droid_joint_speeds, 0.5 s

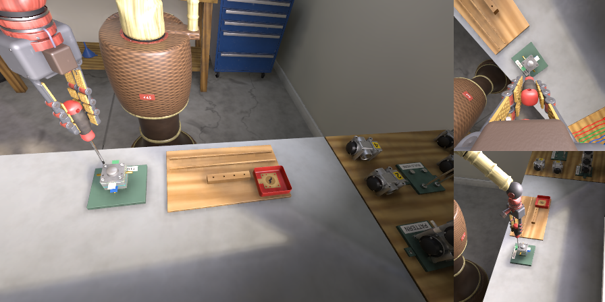R joints 6 10 29 90 0 51 -65, 593 -55 259, 0 -1 -100, 86 -51 1, 30. Torso joints 263. Camera 952 172 601, -61 17 -77, 12 98 13

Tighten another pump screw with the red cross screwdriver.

[0.01, -0.02, 0.01, 0.03, 0.00, -0.04, -2.18, 0.84, 0.000]
